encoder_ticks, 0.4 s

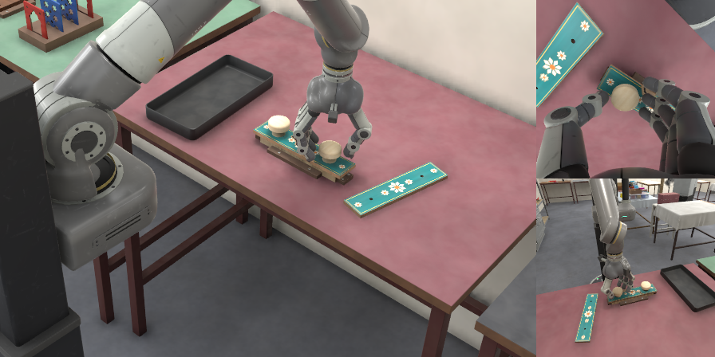R joints 17 49 16 94 -30 47 -128, 647 -54 867, 0 0 -100, -56 83 0, 56, tips 0 -41 176, 30 37 178, 0 39 178, -30 37 178. Torso joints 809. Base. Camera -556 -960 1988, 58 52 -63, 69 -73 3
2240,2604,2228,3113,1701,2580,590,56,0,-41,176,30,37,178,0,39,178,-30,37,178,809,0,0,2048

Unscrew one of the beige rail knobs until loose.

2146,2592,2099,3110,1853,2568,1090,56,0,-41,176,30,38,178,0,39,178,-30,38,178,809,0,0,2048
